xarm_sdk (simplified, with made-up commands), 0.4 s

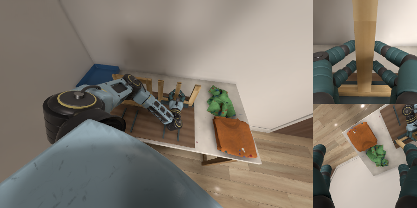R 412 -158 616, 0 0 -100, 0 100 0, 112, tips 19 -66 131, 19 66 131, -19 66 131, -19 -66 131. L 530 232 128, 86 51 0, 51 -86 0, 19, tips 18 17 129, 19 -18 130, -19 -18 130, -19 17 130. Base. Head 41 56. Camera 107 46 660, 42 36 -83, 65 -76 0
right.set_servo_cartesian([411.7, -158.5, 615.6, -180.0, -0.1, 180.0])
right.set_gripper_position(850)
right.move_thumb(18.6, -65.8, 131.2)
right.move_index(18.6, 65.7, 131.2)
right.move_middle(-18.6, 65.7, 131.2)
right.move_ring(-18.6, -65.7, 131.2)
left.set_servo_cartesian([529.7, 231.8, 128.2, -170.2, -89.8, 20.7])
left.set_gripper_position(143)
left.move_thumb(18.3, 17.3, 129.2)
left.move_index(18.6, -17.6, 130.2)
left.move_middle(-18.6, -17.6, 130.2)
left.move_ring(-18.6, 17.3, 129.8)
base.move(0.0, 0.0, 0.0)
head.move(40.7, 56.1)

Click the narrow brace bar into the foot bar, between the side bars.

right.set_servo_cartesian([411.1, -159.0, 615.6, -180.0, -0.1, 180.0])
left.set_servo_cartesian([529.1, 230.8, 119.7, -166.0, -89.5, 16.5])
left.set_gripper_position(29)
left.move_thumb(18.3, -11.3, 113.6)
left.move_index(18.6, 26.2, 97.2)
left.move_middle(-18.6, 26.1, 97.8)
left.move_ring(-18.6, -24.8, 99.3)
base.move(0.0, -0.1, 0.0)
head.move(40.5, 56.0)
